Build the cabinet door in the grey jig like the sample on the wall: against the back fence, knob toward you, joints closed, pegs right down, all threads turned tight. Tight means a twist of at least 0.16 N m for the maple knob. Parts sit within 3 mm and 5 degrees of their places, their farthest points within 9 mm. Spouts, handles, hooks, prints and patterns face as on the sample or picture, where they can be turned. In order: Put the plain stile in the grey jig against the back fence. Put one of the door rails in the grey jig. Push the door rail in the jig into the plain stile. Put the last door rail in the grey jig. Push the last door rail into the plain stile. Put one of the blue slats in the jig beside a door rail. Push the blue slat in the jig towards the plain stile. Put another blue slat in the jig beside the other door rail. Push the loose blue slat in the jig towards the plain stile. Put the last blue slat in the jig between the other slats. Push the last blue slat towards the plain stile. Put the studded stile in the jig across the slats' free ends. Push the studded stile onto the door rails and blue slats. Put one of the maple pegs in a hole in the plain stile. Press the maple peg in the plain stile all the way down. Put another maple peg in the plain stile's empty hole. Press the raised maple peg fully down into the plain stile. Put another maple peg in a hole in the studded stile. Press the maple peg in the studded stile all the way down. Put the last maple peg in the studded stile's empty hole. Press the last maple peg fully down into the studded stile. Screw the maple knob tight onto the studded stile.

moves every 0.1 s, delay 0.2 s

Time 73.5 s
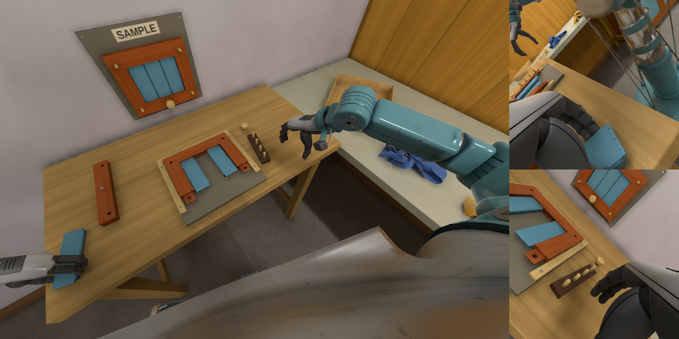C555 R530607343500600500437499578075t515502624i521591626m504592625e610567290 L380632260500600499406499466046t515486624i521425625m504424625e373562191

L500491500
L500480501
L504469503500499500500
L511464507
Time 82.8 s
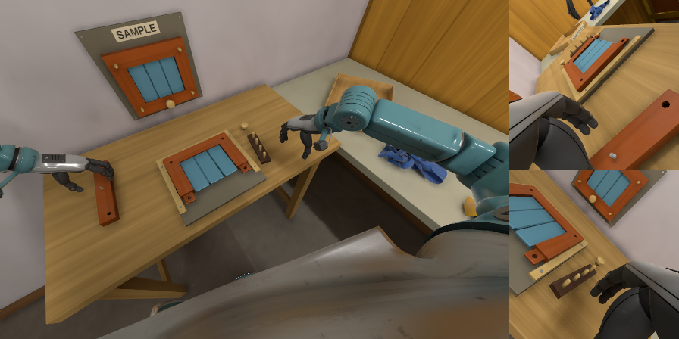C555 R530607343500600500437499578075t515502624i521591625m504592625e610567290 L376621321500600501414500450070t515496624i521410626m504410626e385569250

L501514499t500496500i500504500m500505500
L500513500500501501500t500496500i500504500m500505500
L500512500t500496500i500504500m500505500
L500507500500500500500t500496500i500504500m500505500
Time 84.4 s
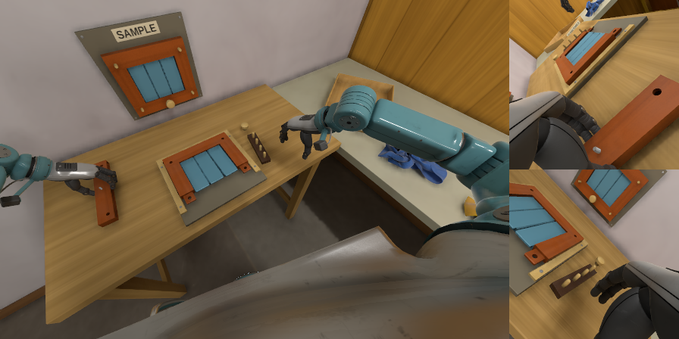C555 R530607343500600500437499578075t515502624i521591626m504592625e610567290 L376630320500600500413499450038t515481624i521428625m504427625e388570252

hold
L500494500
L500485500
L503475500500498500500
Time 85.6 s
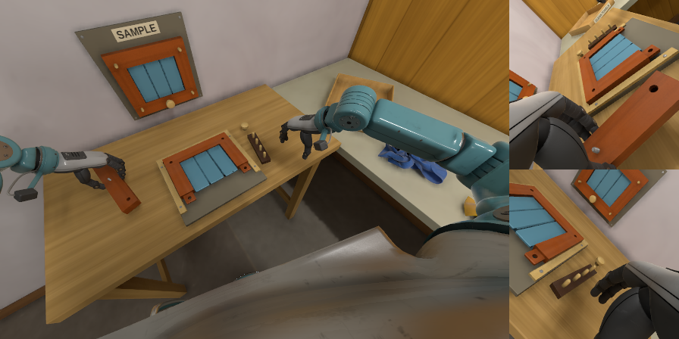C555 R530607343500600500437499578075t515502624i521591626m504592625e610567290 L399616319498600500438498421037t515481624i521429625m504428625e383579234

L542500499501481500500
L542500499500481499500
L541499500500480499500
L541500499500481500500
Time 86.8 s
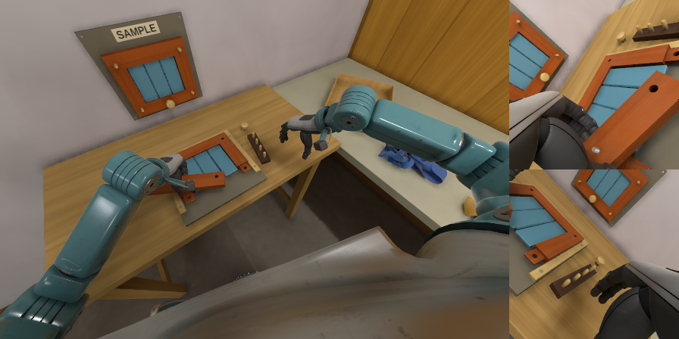C555 R530607343500600500437499578075t515502624i521591626m504592625e610567290 L450616317497600499516499401037t515481624i521429625m504428625e414599242

L541499499500481501500e543501519
L540499499500482500500e541498517
L537500499500483500500e535494518
L529505499500487501500e522492516
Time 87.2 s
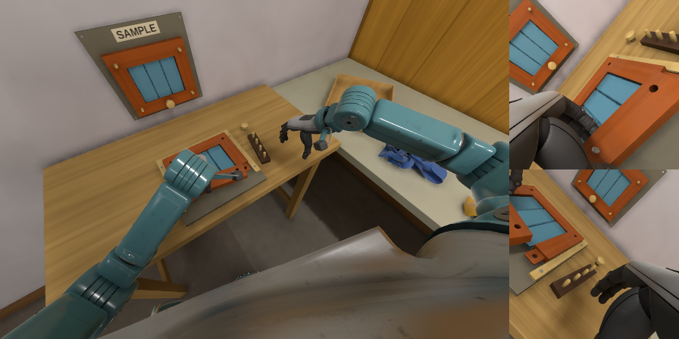C555 R530607343500600500437499578075t515502624i521591626m504592625e610567290 L469616317497600498546499411037t515481624i521429625m504428625e433600249

L516513500500492501500e506494510
L506514500e498497504
L501507500500499499500
hold
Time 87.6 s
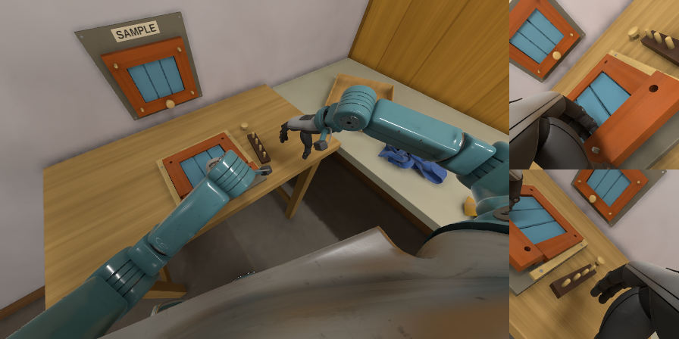C555 R530607343500600500437499578075t515502624i521591625m504592625e610567290 L475620316496600498555500417037t515481624i521429625m504428625e438598254

hold
L500501500497501500500
L499502500494501499500e497495507
L499502501494501499500
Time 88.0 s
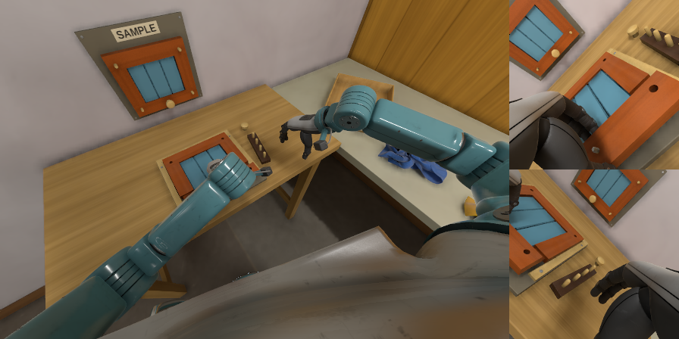C555 R530607343500600500437499578075t515502624i521591626m504592625e610567290 L475621316497600496555498417037t515481624i521429625m504428625e438598254

L498503501495501499500e495494507
L499506500497501499500
L499509500e494497503
L501510500e494497503
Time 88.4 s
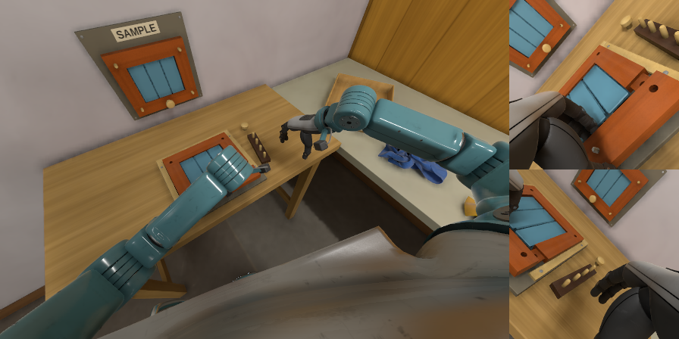C555 R530607343500600500437499578075t515502624i521591626m504592625e610567290 L475623316498599489554491416037t515481624i521429625m504428625e436596257

L501507502e496497503
L502504502e498499501
L501503501501500498500
L499503501
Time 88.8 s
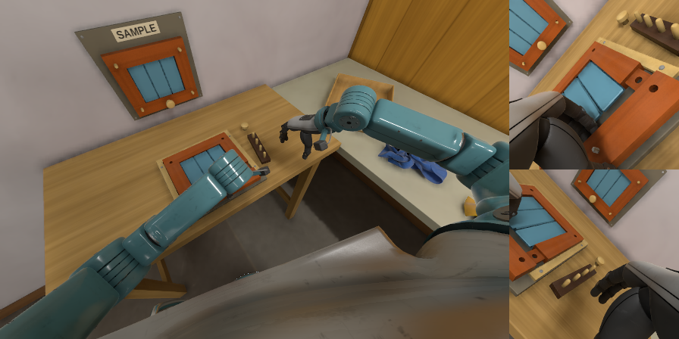C555 R530607343500600500437499578075t515502624i521591626m504592625e610567290 L475626317498599489554491416037t515481624i521429625m504428625e434595257

L497503502501500498500
L497502502501500499500
hold
hold
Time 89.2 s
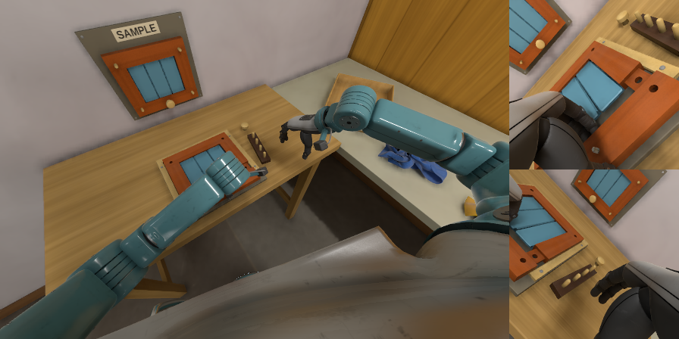C555 R530607343500600500437499578075t515502624i521591625m504592625e610567290 L475628318501600490554491416037t515481624i521429625m504428625e433596256

hold
R498501498500497500500t500501500 Lt501482496i500510498m500506498
R496502497500493500500t500508500i500496500m500497500 L500499499t500501500i500501500m500501500
R493503495500489500500t500503500i500498500m500498500 Li500499500m500499500
R491504493500486500500t500506500i500496500m500498500 Lt500501500i500498500m500498500
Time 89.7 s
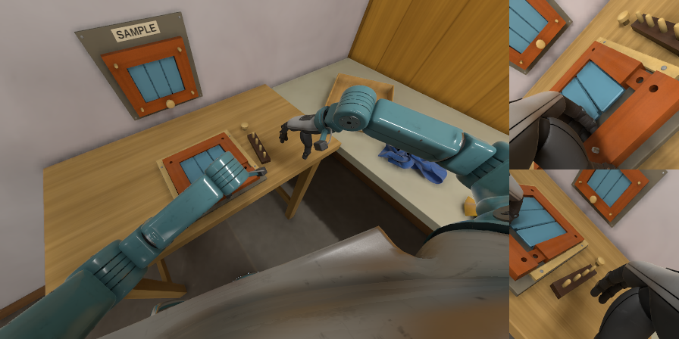C555 R530607343500600500435499576075t515502624i521591625m504592625e610567290 L475627318501600490554491416038t515481624i521429625m504428625e433596256

R489506491500483500500t500499500i500499500m500498500 Lt500501500i500498500m500497500
R488506490500481500500 L500498500t500502500i500498500m500497500
R488506491500481500500m500499500 L500491500501500500500t500507500i500492500m500492500
R488506491500481500500 L500483499501502500500t500510500i500484500m500488500
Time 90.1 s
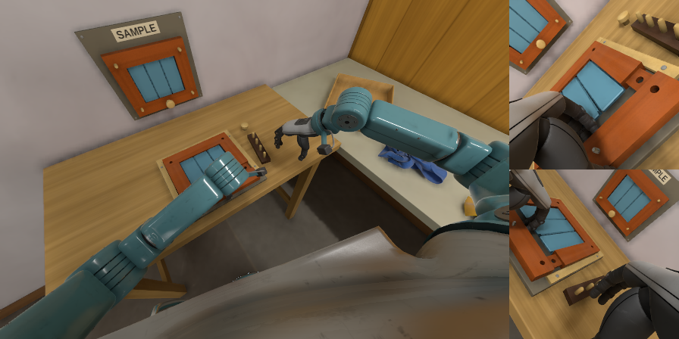C555 R526609339500600500420500560067t515507624i521588625m504589625e609568292 L475627317501600490554491416043t515484625i521426625m504426626e432596256

R489506490500482500500 L498482496501507500500m500489500
R489506490500482500500 L495487492502512500500i500493500
R488506491500481500500 L493493489502516500500i500500499
R487506491500481500500 L493498488501518500500i500502500
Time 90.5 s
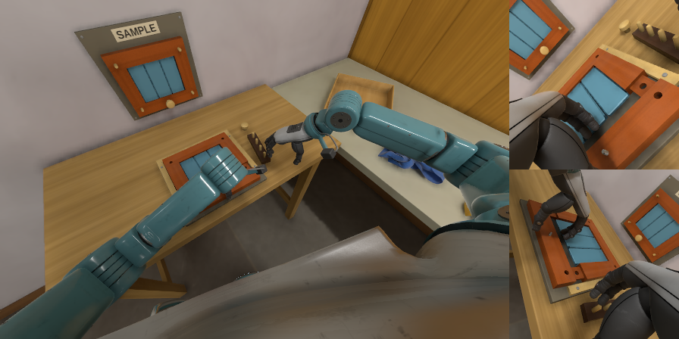C555 R521612335500600501406500535068t515505624i521588625m504588625e606570294 L474621316500600492548493412066t515493625i521412626m504414626e429595256

R488506491500481500500 L493500489500519500500i500501500
R489506490500481500500 L493500488500519500500t500499500
R489505490500481500500 L492500488501518500500e472496489
R488506491500482500500 L492500488501518499500
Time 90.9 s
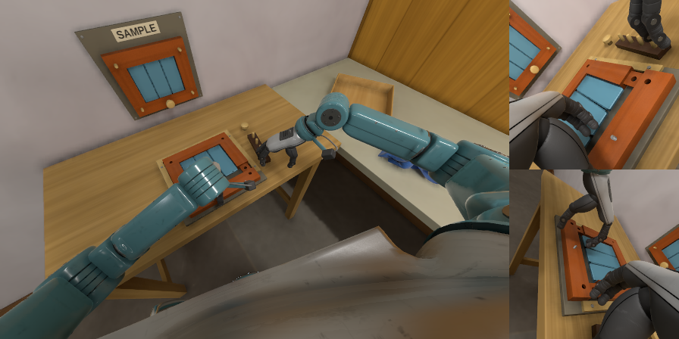C555 R515615331500600501400499503068t515505624i521588625m504588625e600573297 L470620311498600494519495402067t515494625i521413625m504412626e418595252

R488506491500482500500 L492500488500519499500
R488506491500481500500 L492500488500519499500
R488506491500481500500 L493500488501518499500
R489507491500482500500 L493500488501518499500
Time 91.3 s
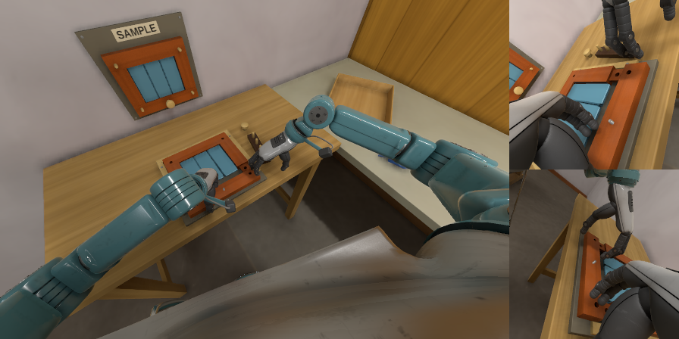C555 R510617327499600500402500479068t515505624i521588625m504588625e594576300 L467620306498600496495496400066t515494625i521413625m504412626e407593246

R490511491500484500500 L492500489500518500500
R492516493500487499500 L492500489500519499500
R495520496500492499500 L492500488501519499500
R498520499 L492500488501518499500
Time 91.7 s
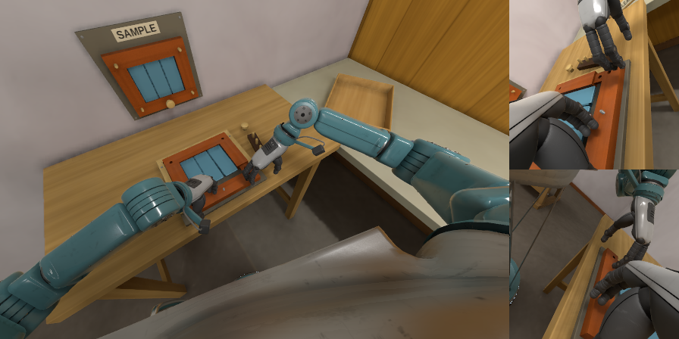C555 R505622323500600500412500453068t515505624i521588625m504588625e587578303 L464620301498600498464497407066t515494625i521413625m504412626e397589241

R500513500 L493500488500518499500
L493500489500518499500
L492500489500519499500
L492501489500518499500
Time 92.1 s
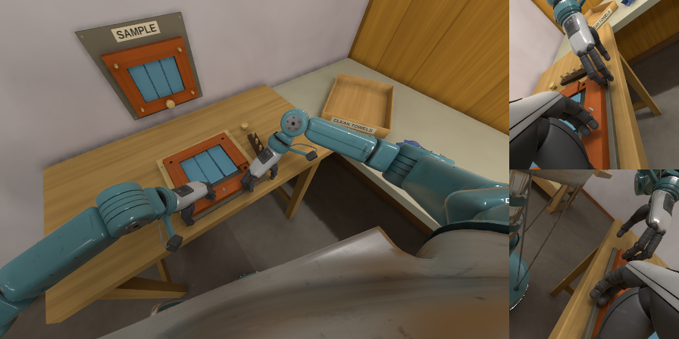C555 R505628323500600500413500451068t515505624i521588625m504588625e585580302 L461620295498600499440498420066t515494625i521413625m504412626e388584236

L493506490500516499500
R500500500 L494513491500513499500
L497518494500508499500
L499519498500503500500
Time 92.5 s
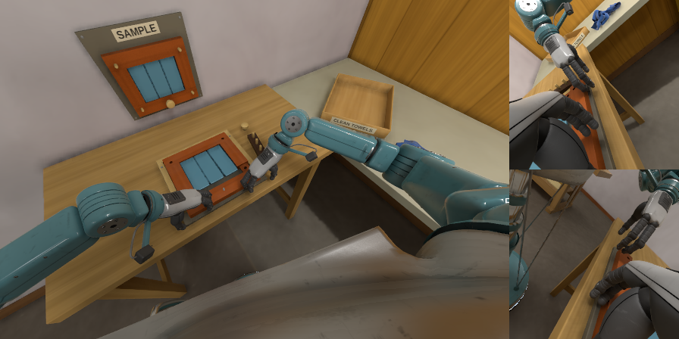C555 R505628323500600500413500451068t515505624i521588625m504588625e585580302 L458622292499600500424499435066t515494625i521413625m504412626e383580232

L500512500
L500505500
hold
hold
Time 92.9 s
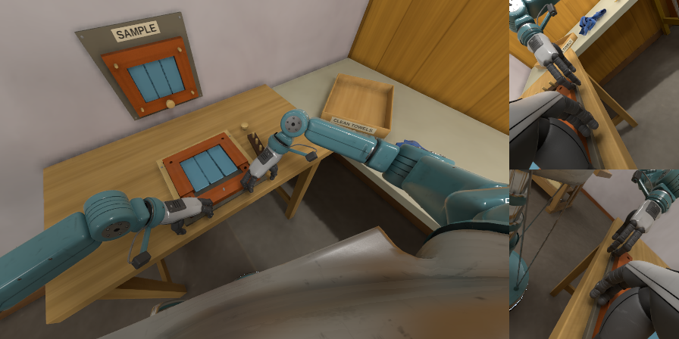C555 R505628323500600500413500451068t515505624i521588625m504588625e585580302 L457628291500600500421500439066t515494625i521413625m504412626e383581230

hold
hold
hold
R500500501
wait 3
R498500505 L496500505
R495500510 L492500511
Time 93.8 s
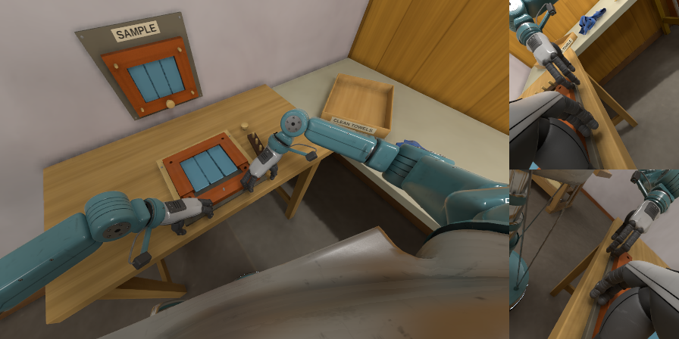C555 R505628323500600500413500451068t515505624i521588625m504588625e585580302 L457628291500600500421500439066t515494625i521413625m504412626e383581230

R494500513500499501500 L490500513
R494500513 L491500512500501499500
R495500510 L492500510500500500500
Lm498500499
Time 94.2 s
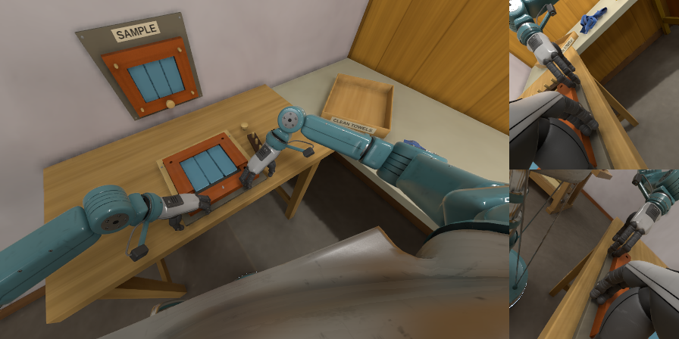C555 R503628328499600500414499449068t515505624i521588625m506588625e581580305 L454628295501600500420500440066t515494625i521413625m506412626e383580232

Rm497500500
Rm495500500
hold
R496500508m494500500 L494500508m497501500e498496503
R493500512m495500500 L491500512m496501500
R491501514 L489501514
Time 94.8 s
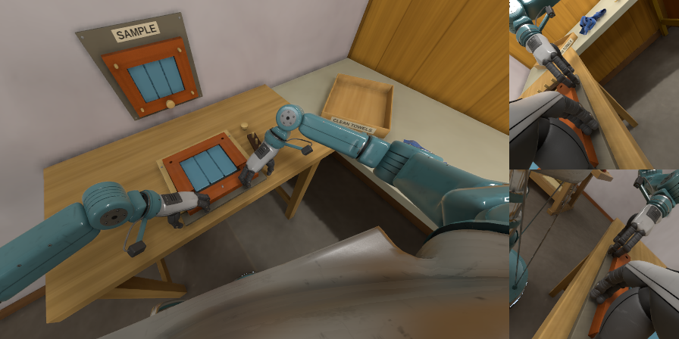C555 R502628328499600500414499448068t515505624i521588625m507588625e580580305 L454628296500600499419500441066t515494625i521413625m507413625e382579233

R491501514m495500500 L488501515m494500501
R492500513m495500500 L491501512
R493500512m494500500 L491500511m495502500
L493500509
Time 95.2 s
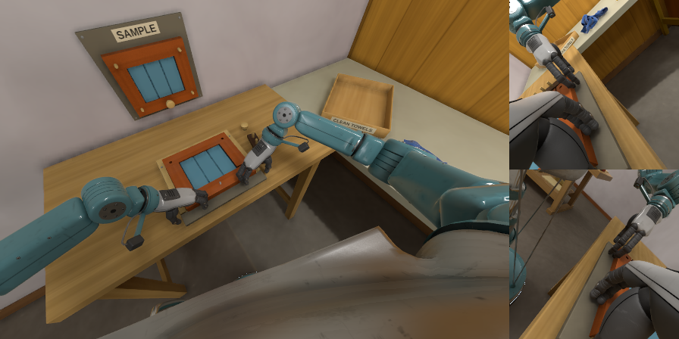C555 R500628332499600499414499448068t515505624i521588625m505588625e576580307 L451628299500600499419500441066t515494625i521413625m505412626e382578234

R495500509
Rm493500500 Lm495501500
R496499509501504500500 Lm494500500
hold
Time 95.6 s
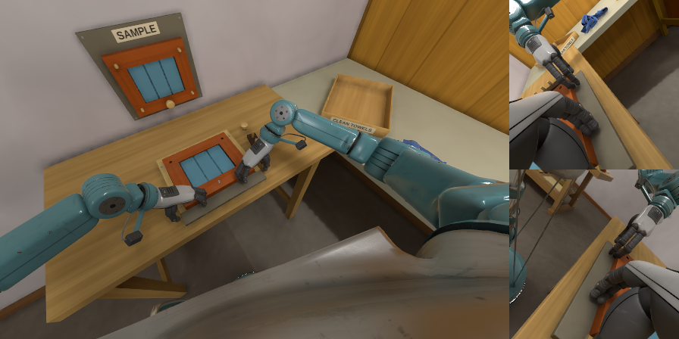C555 R499628333499600499415499447068t515505624i521588625m506588625e575580308 L451628300500600499419500442066t515494625i521413625m505413625e382578235

hold
R498500503m492499500 L497501503
R501500498 L501501499m494500500
R503500495 L503500496m494500499
R504499494 L503499494
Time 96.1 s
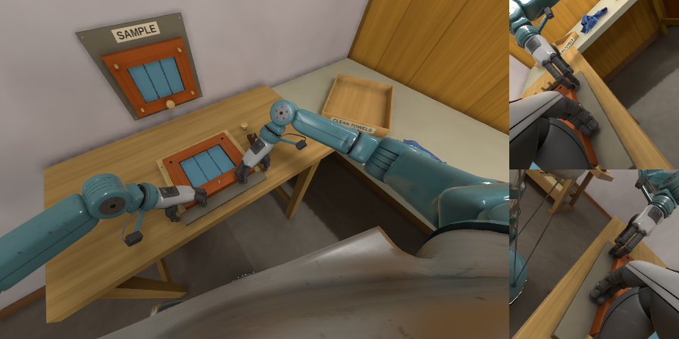C555 R500628331500600500415500448067t515505624i521588625m503588625e577580307 L452628299500600500419500441066t515494625i521413625m504413626e382578235

R504494495m496500500 L503494494
R504488496m498500500 L503488495
R503481497m503500500 L502481496m503500501
R502477498m506500500 L501477498m504500501
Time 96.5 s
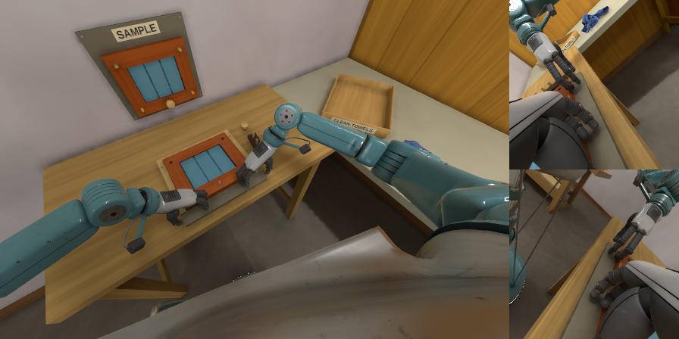C555 R502626329499600501413500450067t515505624i521588625m497588625e581580305 L453626296500600500420500440066t515494625i521413625m499413625e382578233

R501478500m506500500 L500478499m505500501
R500483500 L500483500m503500500
R500491500 L500491500
hold
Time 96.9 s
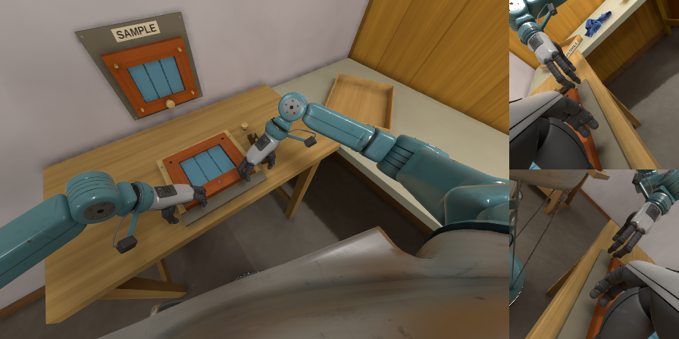C555 R502617328499600501413500451067t515505624i521588625m503588625e582577307 L454617295500600500421500439066t515494625i521413625m503413626e381575235

hold
hold
Ri500501500
Rt500496500i498506500m500487496
Rt500489500i496512500m501466480
